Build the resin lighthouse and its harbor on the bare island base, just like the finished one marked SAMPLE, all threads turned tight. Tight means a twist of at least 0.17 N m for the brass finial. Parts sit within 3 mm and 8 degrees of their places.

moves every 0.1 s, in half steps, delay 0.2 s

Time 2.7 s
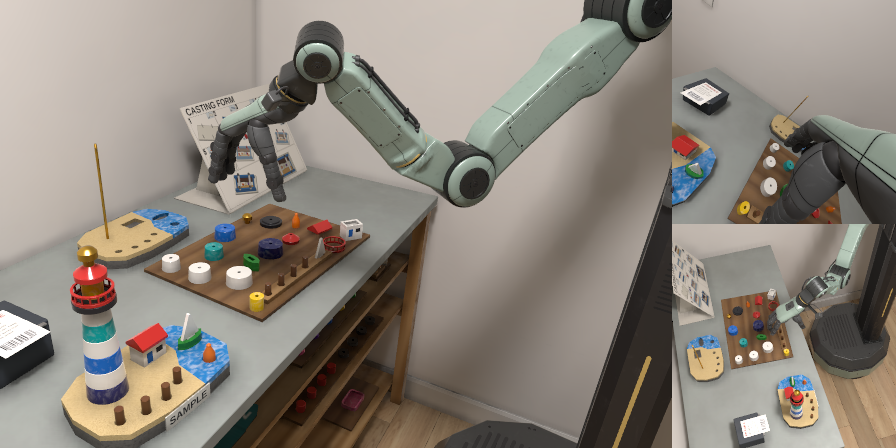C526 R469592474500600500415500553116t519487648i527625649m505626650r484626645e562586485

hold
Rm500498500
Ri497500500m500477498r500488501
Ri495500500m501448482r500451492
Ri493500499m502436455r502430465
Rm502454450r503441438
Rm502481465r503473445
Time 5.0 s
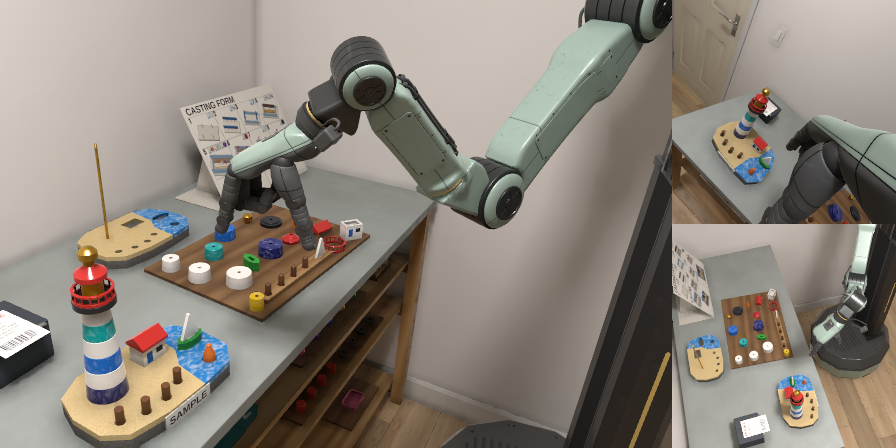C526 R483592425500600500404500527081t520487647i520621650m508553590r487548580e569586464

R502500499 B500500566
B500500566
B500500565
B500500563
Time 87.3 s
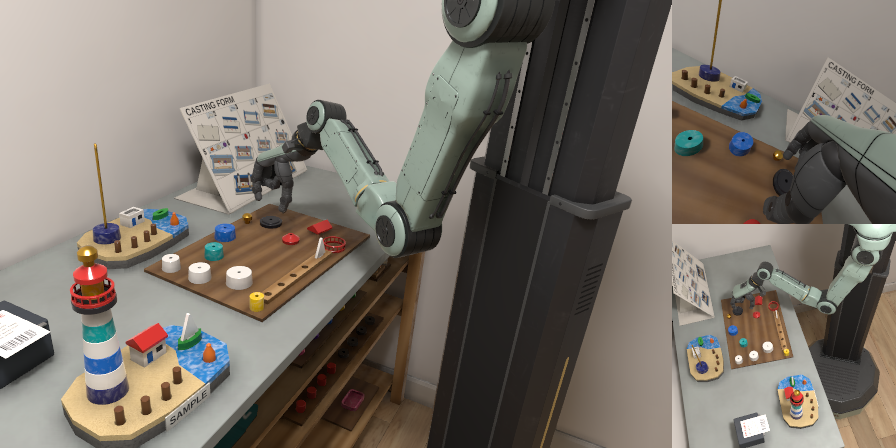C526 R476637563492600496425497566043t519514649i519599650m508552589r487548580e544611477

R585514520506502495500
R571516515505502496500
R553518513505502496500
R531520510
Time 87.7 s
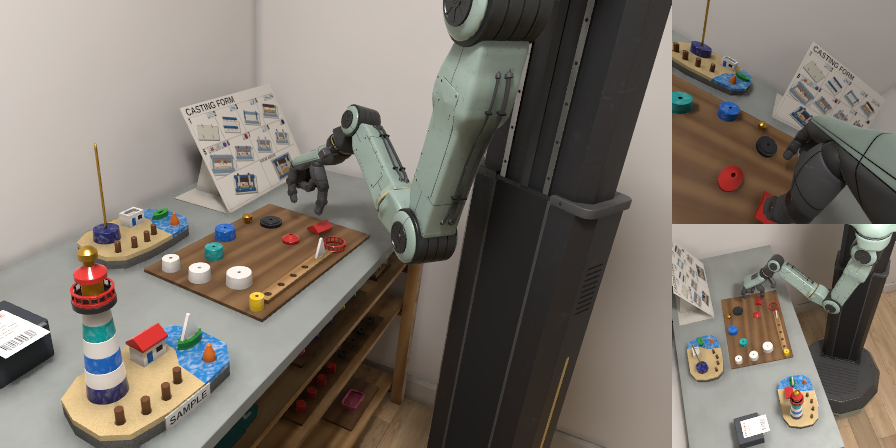C526 R494640568496600500426496567043t519514649i519599650m508552589r487548580e549612474

R512522503
R503514501499500498500
R500504500
hold
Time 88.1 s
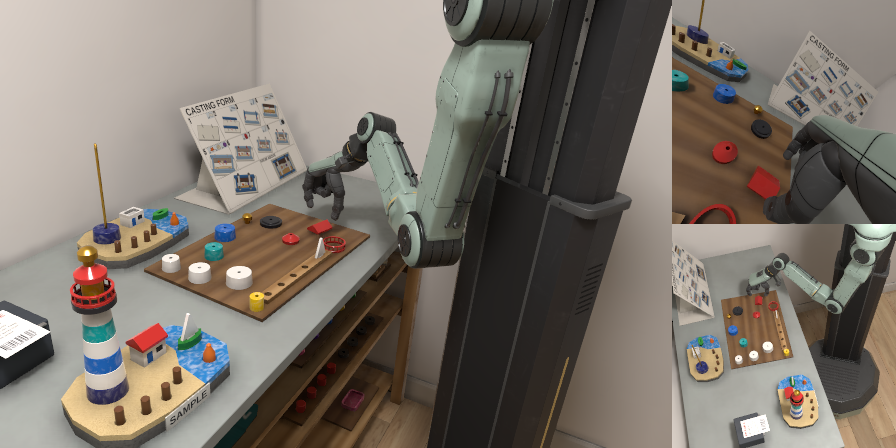C526 R502644570497600502426496568043t519514649i519599650m508552589r487548580e551613472

hold
R496514497t500503500i500497500
R493528494t500505500i500495500
R495534494
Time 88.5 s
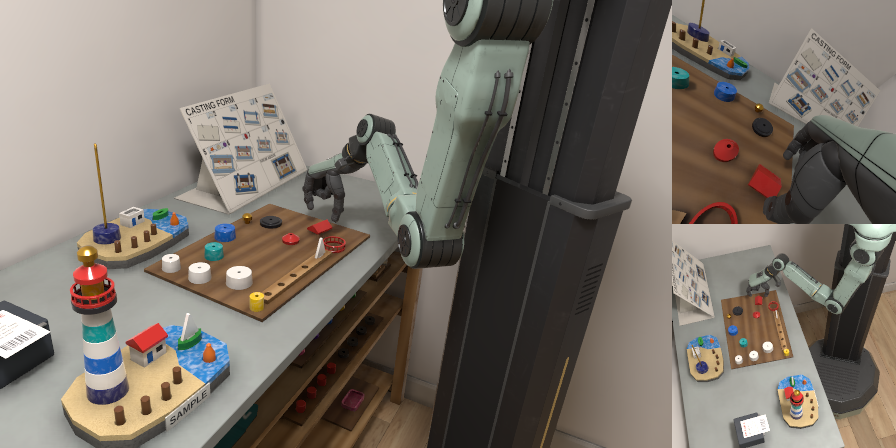C526 R502645570498600502426497568043t519514649i519599650m508552589r487548580e551613472

R496534497t500504500i500495500
R499530498t500504500i500495500
R500522500t500504500i500494500
R500510500t500504500i500494500
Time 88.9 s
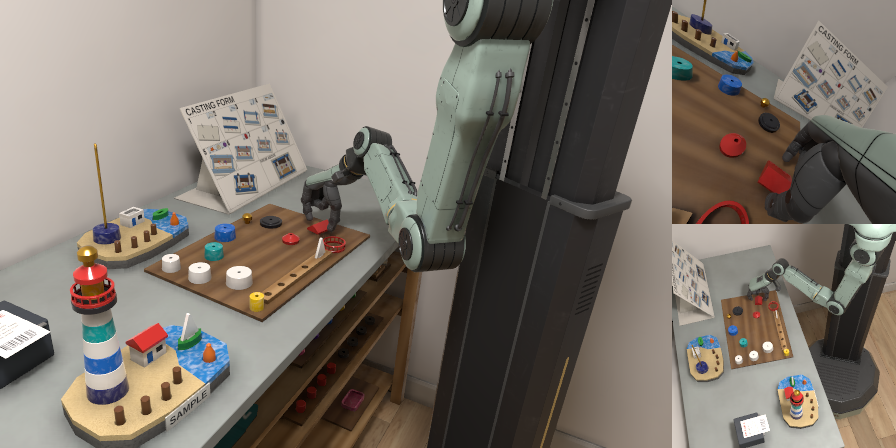C526 R501653569498600502426497568034t519519649i519593650m508552589r487548580e551613470

Rt500504500i500494500
Rt500504500i500494500
Rt500504500i501494500
Rt500504500i501494500
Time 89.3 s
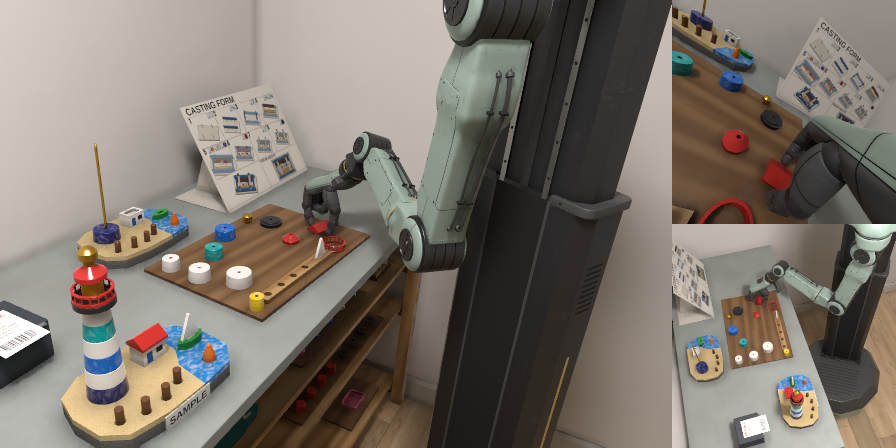C526 R501655569498600502426497568025t519525649i520585650m508552589r487548580e551613469

Rt500501500i500499500
Rt500504499i500495499r500500499
Rt501509498i501490497m500500497r500500497
Rt501513497i502487496m500500496r500500496
Ri502488497r500500496
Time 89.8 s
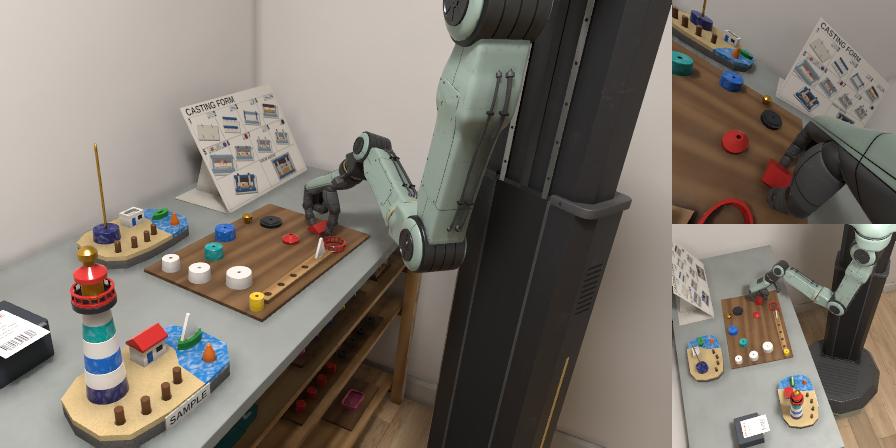C526 R501655569498600502426497568022t519526649i520582650m508552589r487548579e551613469

R500498500t501514498i502488498m500500496r500500497
R500492500m500500496r500500497
R500476500t501513498m500500496r500500497
R495462498i501487497m500500496r500501497
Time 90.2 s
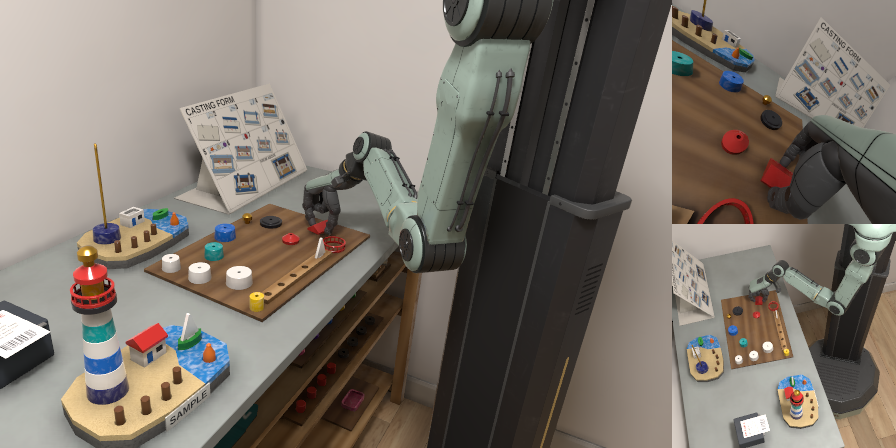C526 R501654569498600502426497568021t519527649i521581650m508553584r487548574e551613469

R474460497500498500500m500500496r500501497
R451466495500496500500
R425470491499494498500m500501497r500501497
R406474489500494500500
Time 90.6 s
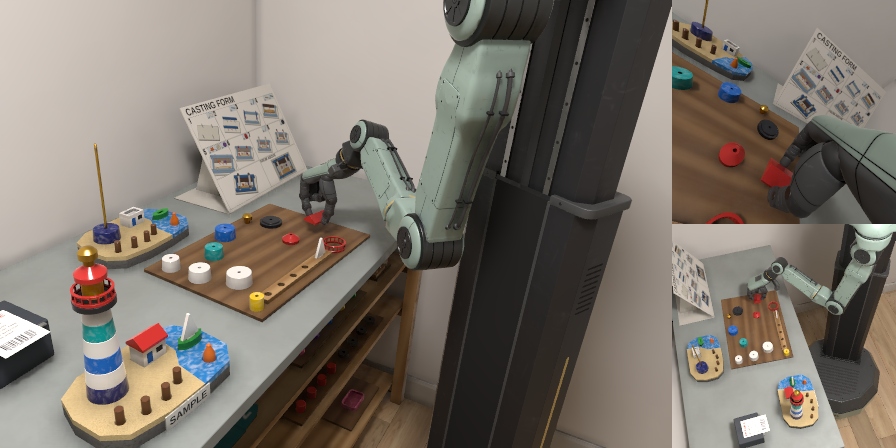C526 R497647568498600502426497567020t520528649i520581650m508553579r487549570e550613471

R401480487500494500500
R401482487498492501500m500501499r499502499
R399482488499492503500
R399482488501492502500
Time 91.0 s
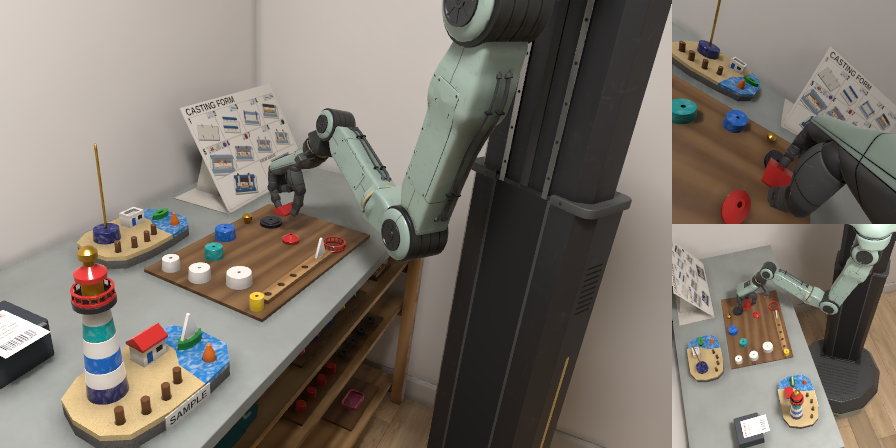C526 R477642566499600502423498563021t520528649i520581650m508554576r487550568e544611476

R398484486501492502500
R399484488501492502500
R399486488501494502500
R399486488501494502500
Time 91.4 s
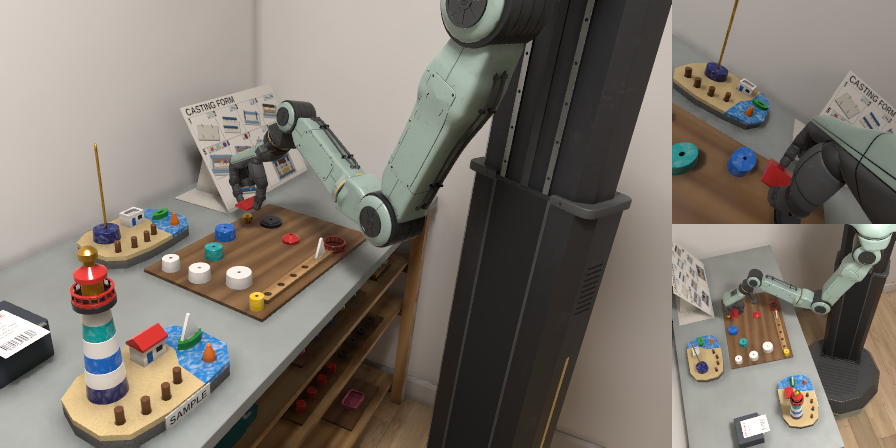C526 R451638563498600501418498558021t520528649i520581650m508554576r486552567e531606484

R399488488501492502500
R398488486501492502500
R401490487501492502500
R399492488501494502500
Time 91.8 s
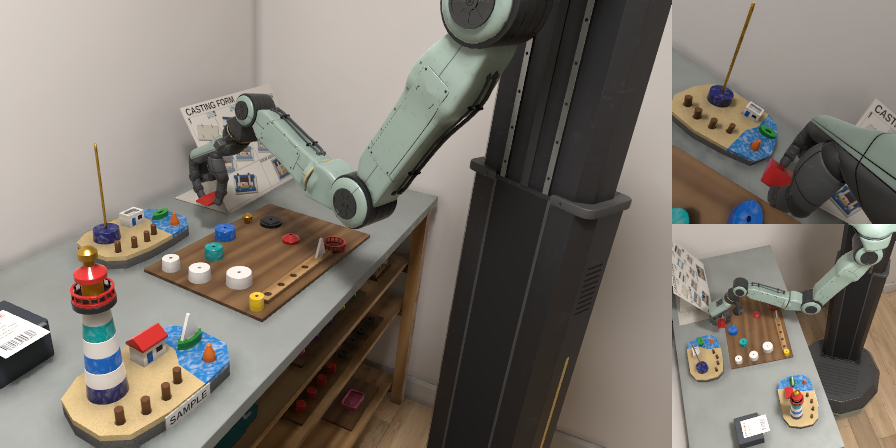C526 R431635560498600501416498554021t520528649i520581650m508554576r486552567e521601488

R399494488501494502500
R399498488501492502500
R404500490501494502500
R414504492501494502500
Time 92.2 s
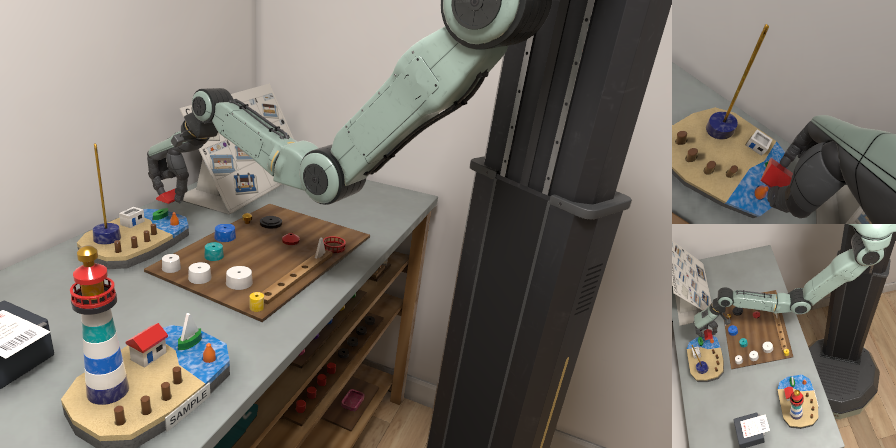C526 R408634558498600501413498549021t520528649i520581650m508554576r486552567e506592492

R432510492
R451516495501496502500
R473520499
R492522502
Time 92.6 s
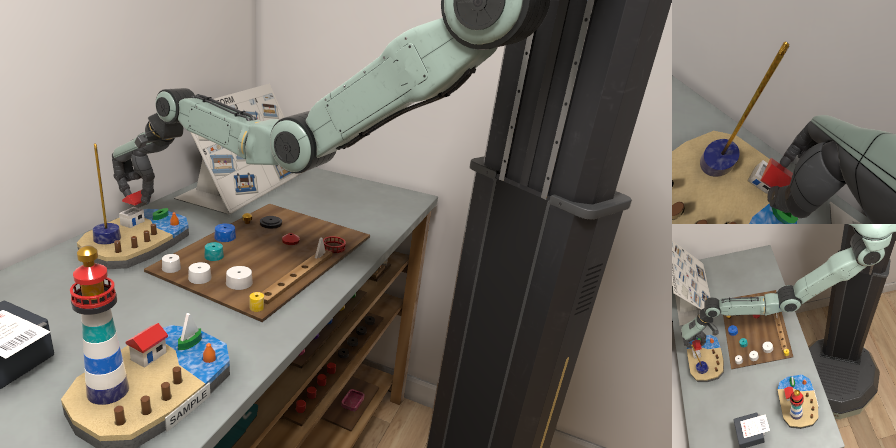C526 R391636555498600501411498545021t520528649i520581650m508554576r486552567e493579496

hold
R503504501
hold
hold
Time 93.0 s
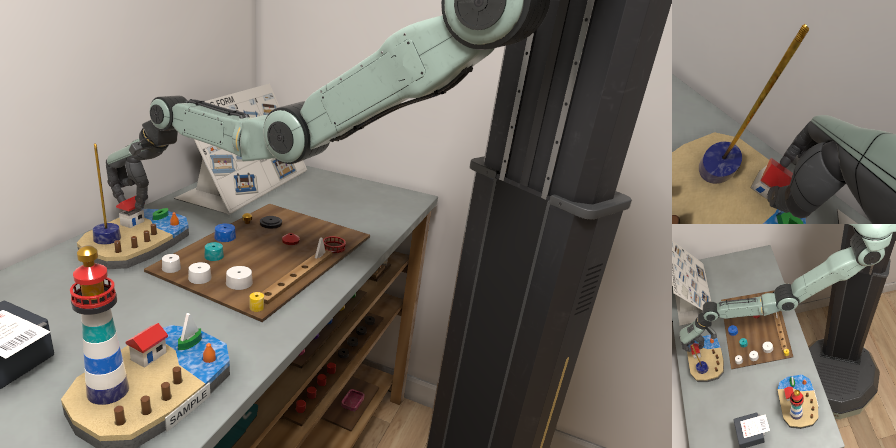C526 R388639555498600501411497545021t520528649i520581650m508554576r486552567e489575497

R499504503500502504500
R499510503501502506500
R501512502
R500510500
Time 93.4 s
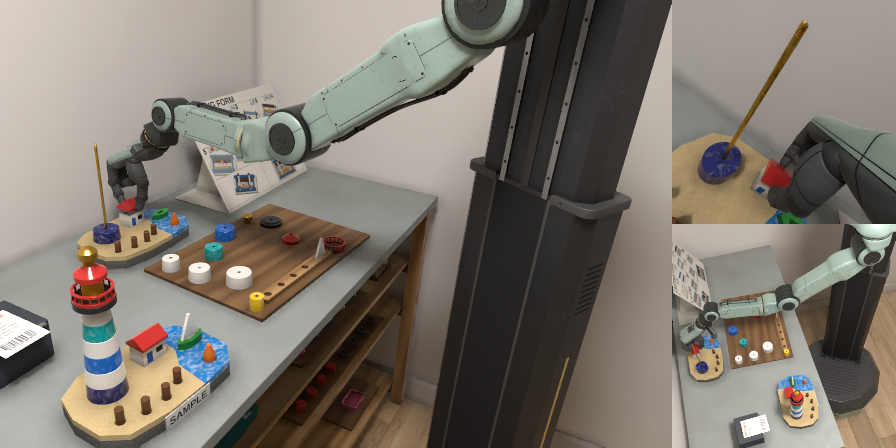C526 R388640556496600501411496545021t520528649i520581650m508554576r486552567e490576497

R500508500
R500508500
R500506500
hold
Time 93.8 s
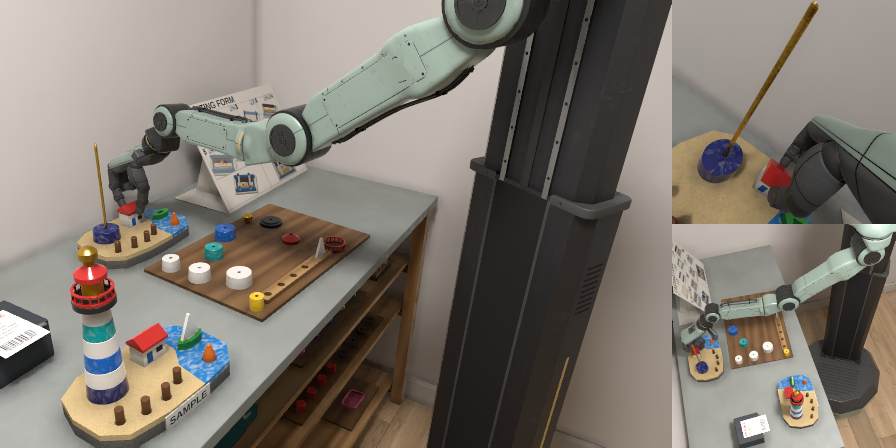C526 R388643556495600502411495545021t520528649i520581650m508554576r486552567e490576497

hold
R500502500t501506499i501493499
Rt500499500i500499500
Ri500501500
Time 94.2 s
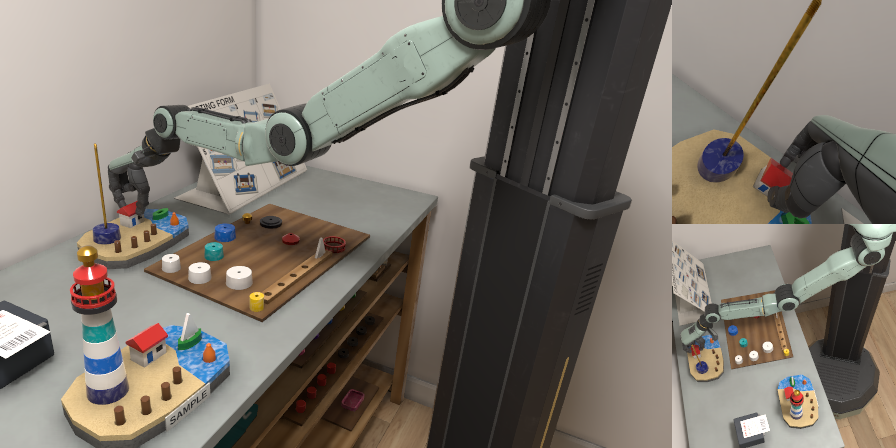C526 R388643556495600502411495545021t520528649i520581650m508554576r486552567e490576497

hold
Rt500499500i500501500
Ri500501500
Rt500495500i499505500m500500501r500500501
R502498499t500493500i499510499m500499506r500498505
R504482498t500491500i500511499m500499507r500499506
R507466497t500490500i500511500m500500507r500499506
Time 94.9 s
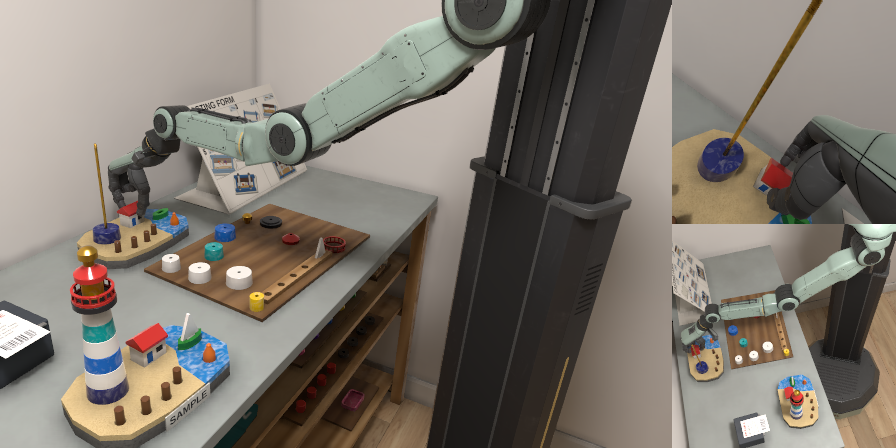C526 R388643556495600502411495545028t519523649i519586651m508554576r486552568e490576497

R519466489498500501500t500490500i500510500m500500507r501499506
R534476479494500501500t500489500i500510500m500499506r501498505
R550486470492500502500t500493500r500498504
R561494465490500502500t500497500m499499502
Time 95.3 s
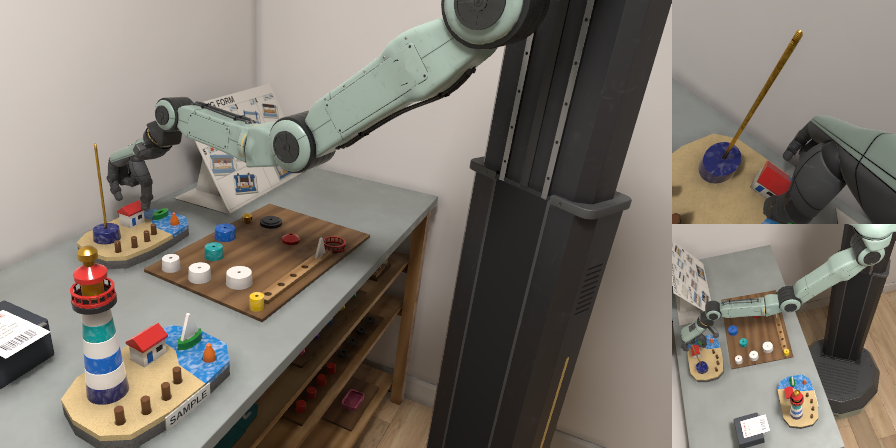C526 R390638555494600501411494545045t519513649i519599650m508554585r486550575e493580495

R569500458488500503500
R579500451486498504500t500501500m500500501r500500501
R586504448486498504500
R588506447486500502500
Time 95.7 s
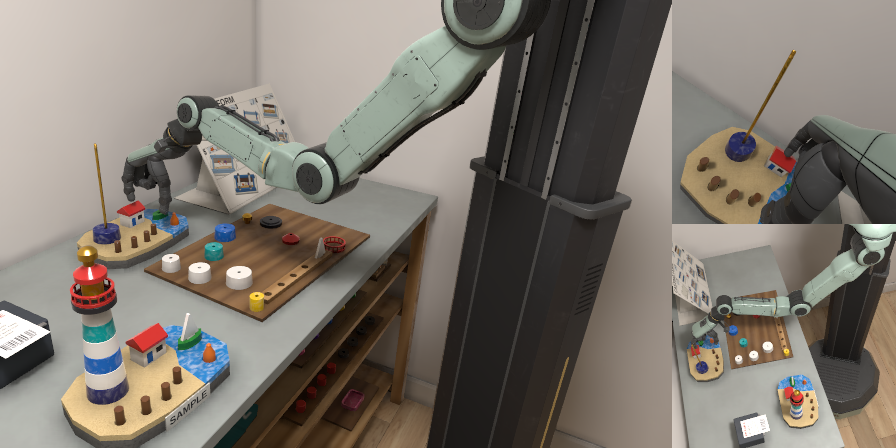C526 R405636545491599494411495546054t519506649i519605650m508552589r486548579e509596487

R587506445486500502500
R586506448484498503500
R586508448484498503500
R586508448486498504500
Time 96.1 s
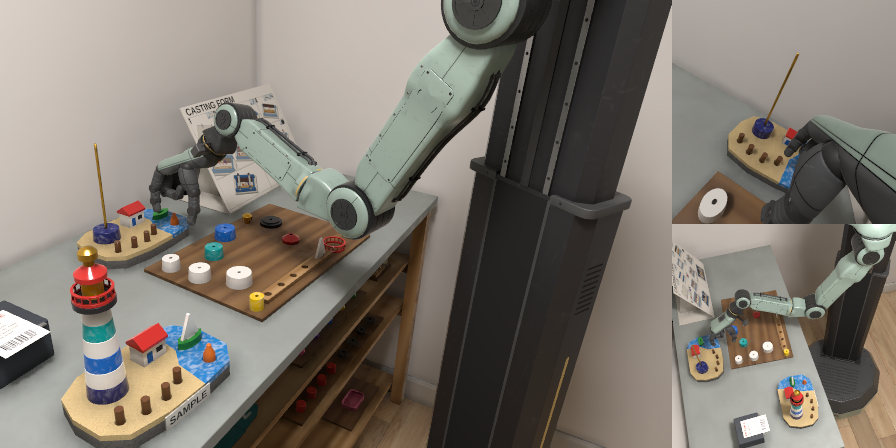C526 R422636535488598486411496546053t519507649i519605650m508552590r486548580e522604480

R585508446486498504500
R587510445484500503500
R583512447484500503500
R578512450486498502500
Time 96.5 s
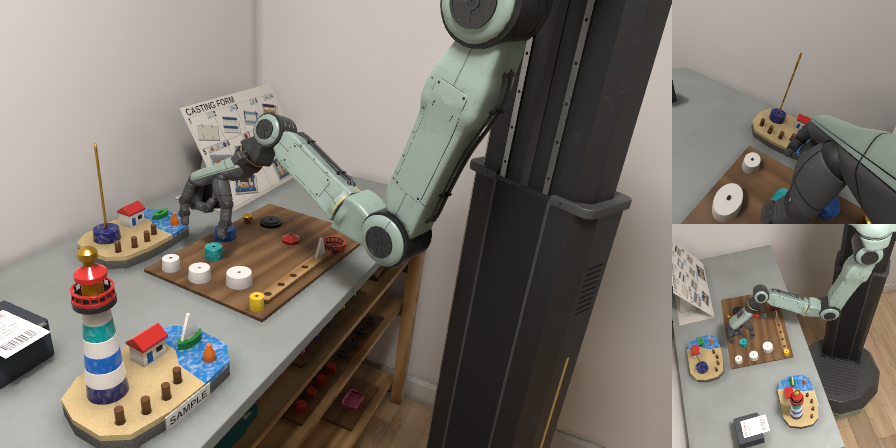C526 R441637523484596476411497546053t519507649i519605650m508552590r486548580e537612470

R569512458487498502500
R557516466490498502500
R537520476492498502500
R518522487
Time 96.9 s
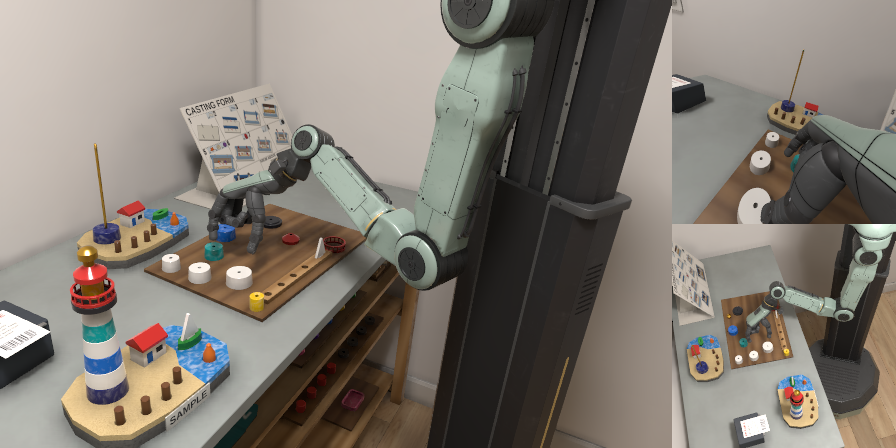C526 R458640511482593467411499546053t519507649i519605650m508552590r486548580e551615458

R507518497
hold
hold
hold
